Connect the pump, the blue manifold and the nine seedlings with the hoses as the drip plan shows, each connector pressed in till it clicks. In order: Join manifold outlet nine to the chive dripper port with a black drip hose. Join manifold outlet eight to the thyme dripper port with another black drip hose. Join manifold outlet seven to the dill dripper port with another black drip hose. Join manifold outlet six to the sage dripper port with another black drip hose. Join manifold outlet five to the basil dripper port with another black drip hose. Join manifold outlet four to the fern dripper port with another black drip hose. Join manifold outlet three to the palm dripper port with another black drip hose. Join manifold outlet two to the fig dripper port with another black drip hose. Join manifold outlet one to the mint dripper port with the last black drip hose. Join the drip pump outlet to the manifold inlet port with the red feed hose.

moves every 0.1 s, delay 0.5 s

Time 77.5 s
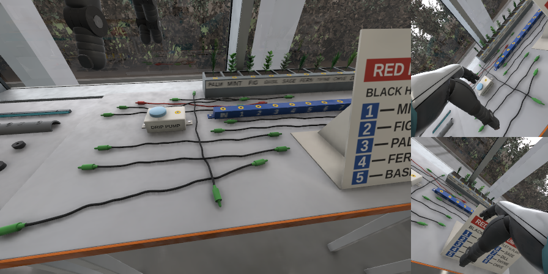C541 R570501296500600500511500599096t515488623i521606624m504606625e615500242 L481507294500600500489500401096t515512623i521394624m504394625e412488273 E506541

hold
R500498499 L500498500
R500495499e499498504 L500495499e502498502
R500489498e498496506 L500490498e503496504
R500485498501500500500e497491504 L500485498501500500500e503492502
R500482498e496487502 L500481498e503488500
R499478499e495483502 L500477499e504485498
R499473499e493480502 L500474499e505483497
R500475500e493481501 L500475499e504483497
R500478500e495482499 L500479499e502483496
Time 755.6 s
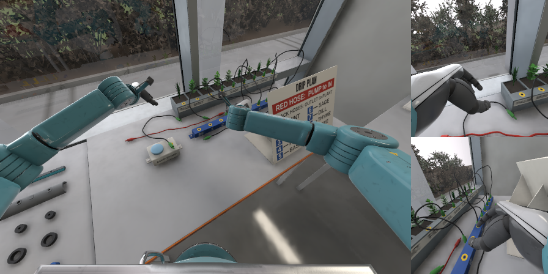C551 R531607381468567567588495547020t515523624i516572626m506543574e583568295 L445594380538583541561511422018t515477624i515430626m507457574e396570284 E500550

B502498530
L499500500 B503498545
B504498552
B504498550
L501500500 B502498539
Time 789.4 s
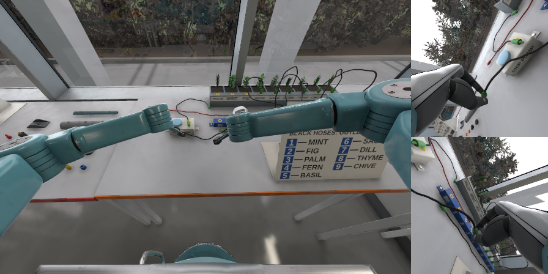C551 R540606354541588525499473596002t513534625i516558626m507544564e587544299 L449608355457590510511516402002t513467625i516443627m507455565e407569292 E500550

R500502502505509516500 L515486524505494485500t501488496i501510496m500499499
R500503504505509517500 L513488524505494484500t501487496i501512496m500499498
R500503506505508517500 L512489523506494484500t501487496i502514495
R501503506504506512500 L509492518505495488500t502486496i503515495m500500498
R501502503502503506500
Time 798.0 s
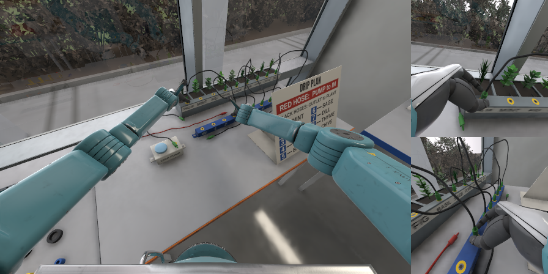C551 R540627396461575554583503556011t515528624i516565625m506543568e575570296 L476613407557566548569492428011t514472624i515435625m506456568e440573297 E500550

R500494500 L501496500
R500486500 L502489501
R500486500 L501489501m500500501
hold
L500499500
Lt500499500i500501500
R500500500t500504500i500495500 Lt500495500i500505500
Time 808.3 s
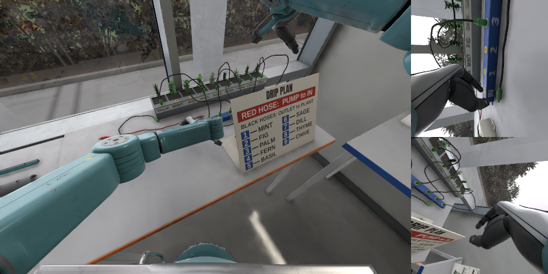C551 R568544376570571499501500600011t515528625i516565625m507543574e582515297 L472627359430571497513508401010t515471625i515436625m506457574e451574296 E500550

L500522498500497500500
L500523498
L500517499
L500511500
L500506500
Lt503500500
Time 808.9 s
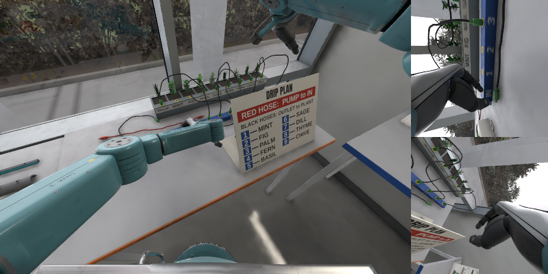C551 R568544376571571499501500600011t515528625i516565625m507543574e582515297 L472629359429570496513508401010t515471625i515436625m506457574e453575295 E500550

hold
Lt504496500i500503500
Lt504495500i500505500
hold
Lt504494500i501505500
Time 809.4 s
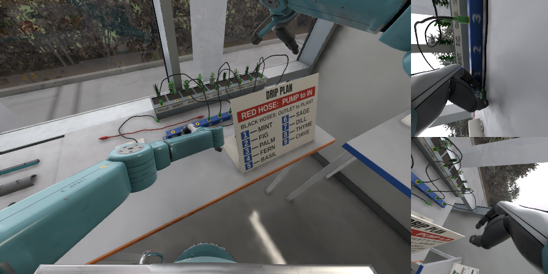C550 R568544376571571499501500600011t515528625i516565625m507543574e582515298 L473636359429570495515508402010t512471624i515436625m506457574e459578292 E500550

Li501506500
Lt504497500i501506500
Lt504495499i501507498m500500499
Lt504489496i502512495m500500497
Lt504484494i503516493
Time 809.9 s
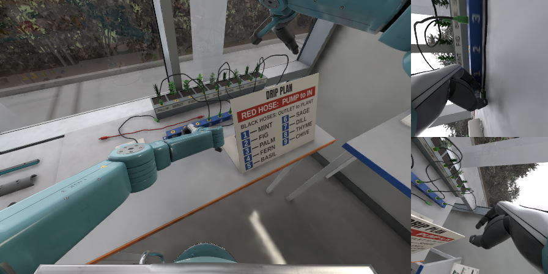C550 R568544376571571499501500600011t515528625i516565625m507543574e582515298 L473637359429570495515508402006t512468624i515439626m506457574e459578292 E500550

Lm500500497
Lt504484495i503516494m500500497
Lm500500497
hold
Lm500500497
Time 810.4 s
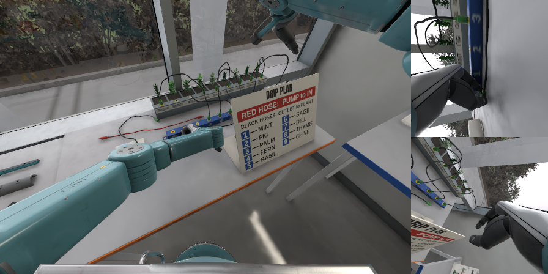C551 R568544376571571499501500600011t515528625i516565625m507543574e582515297 L473636359429570495515509402002t512466624i516442626m506456573e459578292 E500550

R500502500501500500500 L501497496498501499500t503486496i502515495m500500497
R500504499504500501500 L503485491498503499500t503487496m500500497e478496508
R502508498508500501500 L503478490497507498500t503489497i502512496m500500497
R504513497512500502500 L502482492495512497500t503488497m500500497
R503514497511499502500 L500490495495511497500t503487496i502512495
L500496498497506499500m500499498
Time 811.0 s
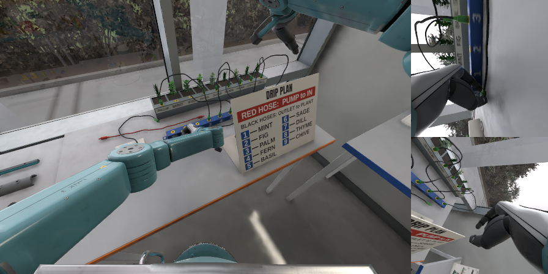C551 R568544376571571499501500600011t515528625i516565625m507543574e582515297 L472636359429570495515509402001t513465624i516442625m506456568e459578292 E500550

R500502500 Lt502489497i501510497
Lt502493498i501506498
Lt502494499i501505499m500500501
Lm500500502
B499500502
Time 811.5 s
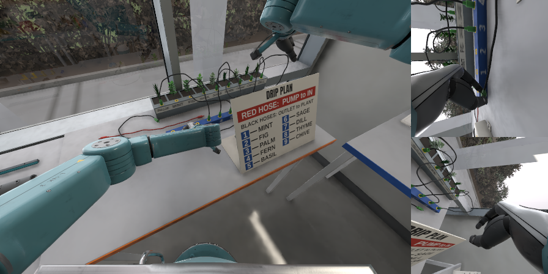C551 R569549375569572511500485599011t515528625i516565625m507543574e589518296 L474629355432573501500502400001t513466624i516443625m507456564e445576296 E500550

Lm500500502 B494500511
B487498526
B480496540
B473495552
B469494561
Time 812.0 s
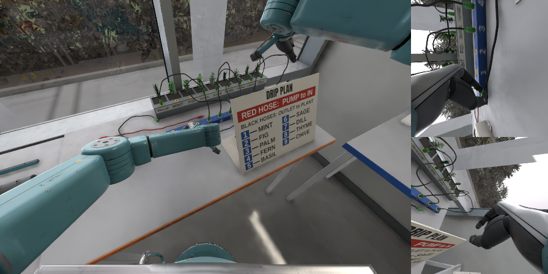C551 R569549375569572511501485599011t515528625i516565625m507543574e589519295 L474629355431573501500501400003t513466625i516442626m507455564e444576296 E500550

B466493568
B465493570
B466493568
B468493564
B472494556
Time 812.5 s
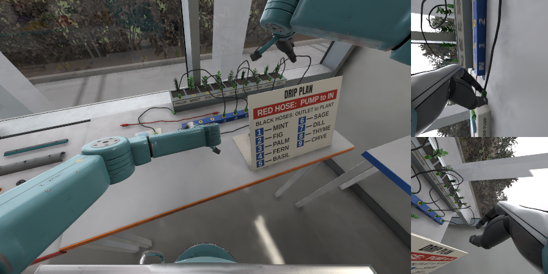C551 R569549375569572511501485599011t515528625i516565625m507543574e591519295 L474629355431573501500501400003t513466625i516441626m507455566e446576299 E500550

B477495545
B484497533
B491499518
hold
hold
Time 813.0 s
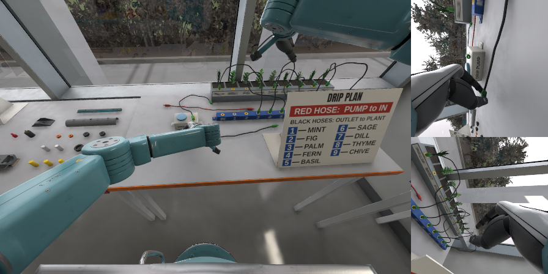C551 R569549375569572511501485599011t515528625i516565625m507543574e591519295 L474629355432573501500501400003t513466625i516441626m507455566e446576299 E500550

Lt501494498
hold
hold
hold
R500515500505500501500 L494499500498505499500
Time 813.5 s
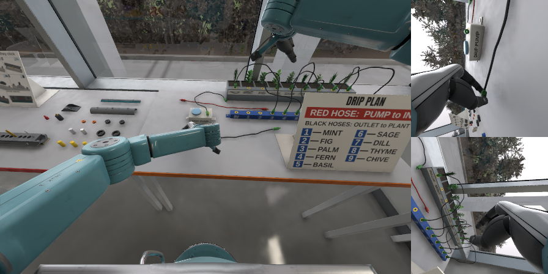C551 R569549375569572511501485599011t515528625i516565625m507543574e589519296 L474629355431573501500501400003t513466625i516441626m507455566e444576296 E500550

R500531499509500501500 L488499501496509498500
R498543500509499501500 L479499504496507498500t501494498i501507497
R497548502507499501500 L474500507498504499500i501506498
R495552504504499500500e496524506 L471500507
R493552505e492522506 L471500507500499500500
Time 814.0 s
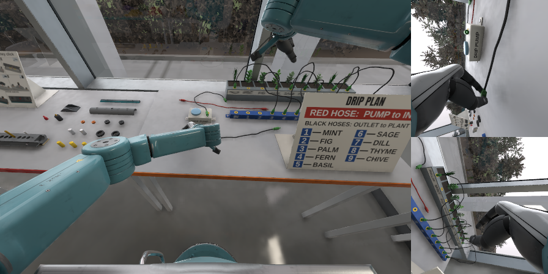C551 R569549375569572512501484599011t515528625i516565625m507543574e589519295 L474629355431573502499501400003t513466624i516442626m507455566e444576296 E500550

R492550504498499499500e487523508 L473500506501496500500
R491550504496499499500e484526508 L477499504502494501500
R490551505495499499500e480526508 L479499502503492502500
R489551505494499499500e478525507 L481498501504491502500
R489550504493499498500 L483499499504490502500
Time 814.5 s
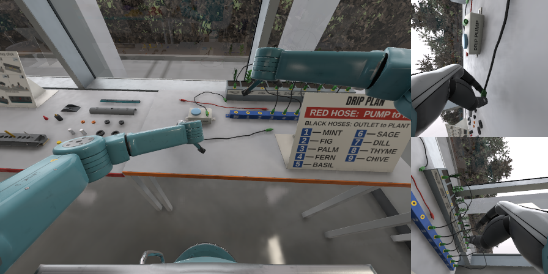C551 R568573376568571521500472596011t515528625i516565625m507543574e592530297 L461629358433574505490497401003t513466624i516442626m507455566e430575296 E500550

R488549504492499498500 L484499499504489503500
R489546504492500499500 L487503499504490503500
R491541503494500499500 L490508499503492502500
R494534502496499500500 L493514499502494501500
R496527501498499500500 L496518499501496501500
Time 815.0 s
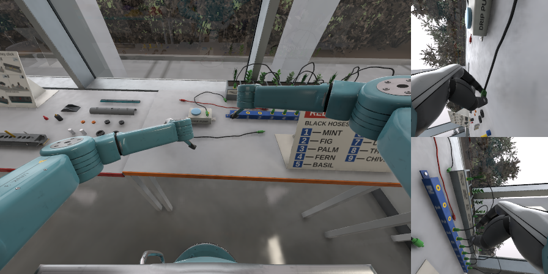C551 R563600378569571516498480598011t515528625i516565625m507543574e583543301 L450628359431573500503502400003t513466624i516442626m507455566e425575295 E500550

R498516500 L498513499
hold
hold
hold
hold
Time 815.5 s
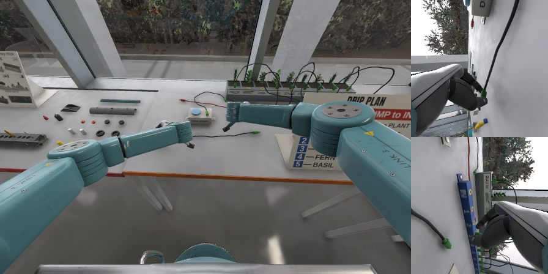C551 R558622380571570508497492600011t515528625i516565625m507543574e570557302 L444632358430571493518508402003t513466624i516442626m507455566e427577294 E500550

hold
hold
R501500501
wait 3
R503506489500498500500e511496500 L500504500
R506511479500497500500 L500508500
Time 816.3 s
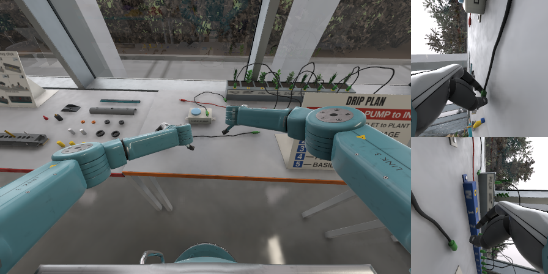C551 R558625380571570508497492600011t515528625i516565625m507543574e568560301 L444634358429570492518508402003t513466624i516442626m507455566e428578294 E500550

R508512477499497500500 L501507500
R506510482499497500500 L501504500t500496499i500504499
R503506490 L500503500t500499500i500501500
Lt500501500i500499500
Li501498500
Lt501501500i501497500
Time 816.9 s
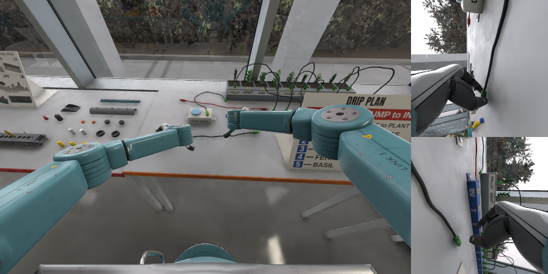C551 R559627376570570510495491599011t515528625i516565625m507543574e572559301 L444636358429570492518508402003t513466624i516442626m507455566e429579293 E500550

Lt501502500i500496500
Lt501503500i500495501
Lt501504500i500495501
Li500494501
Lt501503500
